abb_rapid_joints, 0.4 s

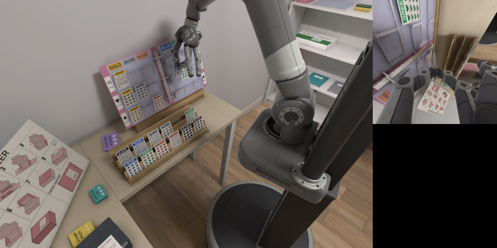R joints -10 25 -40 98 17 83 121, 603 -98 1062, 15 34 -93, -98 18 -10, 0, tips 0 -11 176, 30 105 171, 0 9 178, -30 110 169. Torso joints 730. Base. Camera 8 639 1558, 44 -58 -68, -81 -59 -3
MoveAbsJ [-10.5,24.5,-40.3,97.8,16.7,83.0,121.3], vmax, fine, tool0;
g_MoveTo 0.0;
Set_thumb [0.0,-10.6,176.0];
Set_index [30.3,105.3,170.9];
Set_middle [0.0,8.9,178.4];
Set_ring [-30.3,109.7,169.1];
Set_torso [730.3];
Set_base [0.0,0.0,0.0];

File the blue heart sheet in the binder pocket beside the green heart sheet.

MoveAbsJ [-3.2,33.0,-38.6,86.0,17.6,89.1,116.5], vmax, fine, tool0;
Set_thumb [0.0,-6.0,174.3];
Set_index [30.3,105.8,170.5];
Set_middle [0.0,2.3,175.2];
Set_ring [-30.3,114.1,165.5];
